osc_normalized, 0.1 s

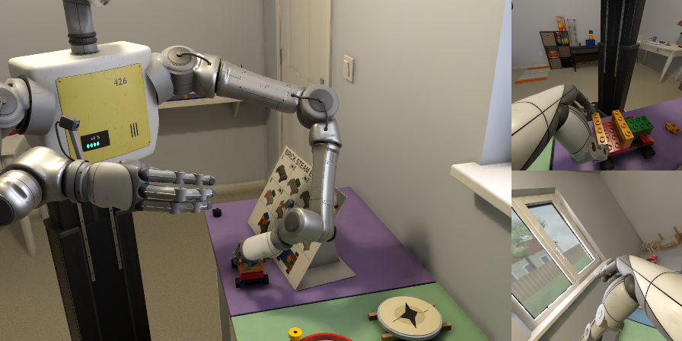R 635 -121 555, 22 94 -25, 97 -18 17, 104, tips 9 -10 133, 25 112 135, 7 113 135, -11 113 131. L 336 253 91, -47 28 -84, 50 87 1, 37, tips 13 -15 133, 16 -88 135, 7 -48 68, -11 -47 60. Base. Camera 1247 -518 879, -69 60 -40, 67 74 -4

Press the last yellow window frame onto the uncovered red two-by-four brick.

[0.000, 0.000, 0.000, 0.000, 0.000, 0.000, -1.00, 0.000, 0.000, 0.000, 0.000, 0.000, 0.000, 0.000, 0.000, 0.000, 0.000, 0.000, 0.000, -0.001, -0.001, -0.007, 0.029, -0.029, 0.000, 0.58, 0.000, 0.000, 0.000, 0.000, 0.000, 0.000, 0.000, 0.000, 0.000, 0.000, 0.000, 0.000, 0.000, 0.000, 0.000]
